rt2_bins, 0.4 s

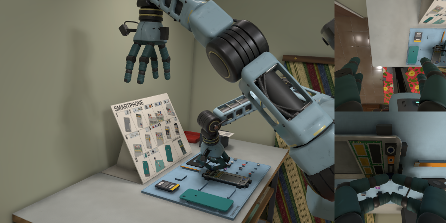R 484 -296 27, 0 -41 -91, 100 1 -1, 4, tips 19 -10 109, 19 10 109, -19 7 107, -19 -6 107. L 522 152 410, 0 0 -100, 0 -100 0, 112, tips 19 66 131, 19 -66 131, -19 -66 131, -19 66 131. Base. Camera 80 869 497, 46 -86 -21, -88 -48 5

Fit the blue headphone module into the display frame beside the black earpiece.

0 128 128 128 128 128 128 226 128 124 128 128 133 129 128 134 128 128 122 128 128 128 128 128 128 128 0 128 128 128 128 128 128 128 128 128 128 128 128 128 128 128
